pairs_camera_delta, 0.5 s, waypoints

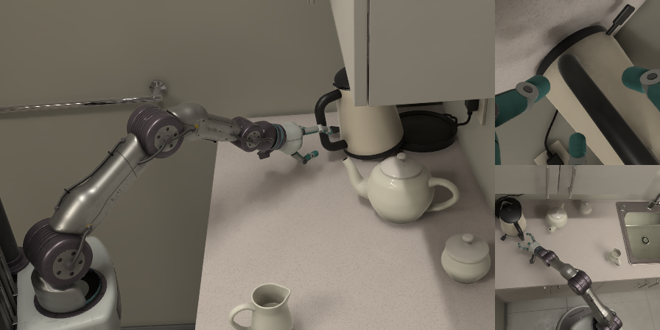R 163 -59 1604, 74 4 67, 7 -100 -3, 64, tips 0 -30 123, 37 22 123, -38 22 123. Camera 913, -9 -84 -54

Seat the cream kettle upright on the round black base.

position x=+17 y=+13 z=+22 rotation rx=+10.9 ry=-0.4 rz=+15.9 grip=+1 thumb thumb_x=+0 thumb_y=+0 thumb_z=+0 index index_x=+0 index_y=+0 index_z=+0 middle middle_x=+0 middle_y=+0 middle_z=+0
